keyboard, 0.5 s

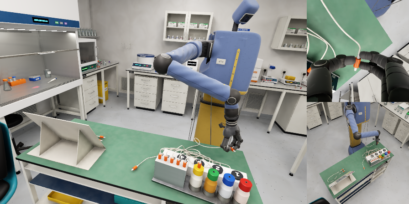R 526 636 833, 21 98 -6, 88 -16 44, 7, tips 0 -17 158, 15 13 159, -15 13 160. Base. Camera 718, 2 38 92, 100 -6 0

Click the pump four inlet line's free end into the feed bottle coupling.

> a34 r40 s33 k2 e22 l24 x7
